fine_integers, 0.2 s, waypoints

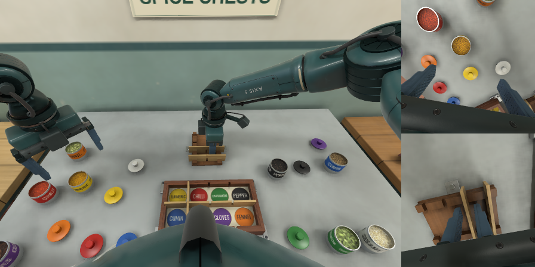R 500 -39 29, 0 0 -100, -100 -2 0, 22. L 367 301 149, 0 0 -100, 70 -71 0, 110. Base. Head 0 46. Camera 110 0 500, 70 0 -72, 0 -100 0
50024,-3862,2890,-22415,21999,-43,2182,36731,30096,14920,29033,11950,-7,11000,0,0,0,-12,8011

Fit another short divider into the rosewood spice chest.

50011,-3880,2918,-22418,21996,-48,0,36725,30098,14913,29033,11951,-9,11000,-5,2,0,-6,8006
